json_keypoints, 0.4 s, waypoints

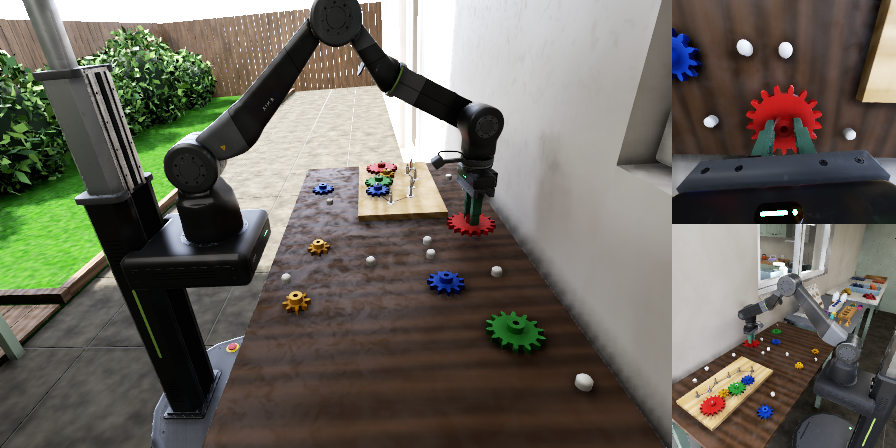R 697 -4 69, 0 0 -100, -9 100 0, 26. Base. Camera 441 -816 490, -8 89 -46, 100 4 -8
{"arm": {"points": [697.6, -3.9, 188.6, 699.5, -26.9, 68.7, 695.4, 18.9, 68.6]}, "base": [0.0, 0.0, 0.000]}

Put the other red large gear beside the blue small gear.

{"arm": {"points": [635.9, 70.5, 221.6, 637.6, 60.1, 101.6, 634.3, 80.3, 101.5]}, "base": [-0.1, 0.1, 0.000]}
